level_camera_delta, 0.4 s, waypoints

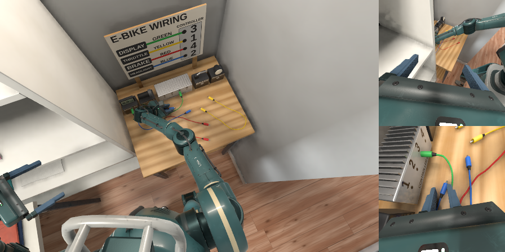R -123 998 424, 57 68 46, 63 -1 -77, 26. L -423 584 20, 57 56 60, 66 13 -74, 110. Base. Camera 1836, -1 95 30, 100 1 0

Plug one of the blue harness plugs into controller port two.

R502504500500500500474 L501500501500500500500 B500500500
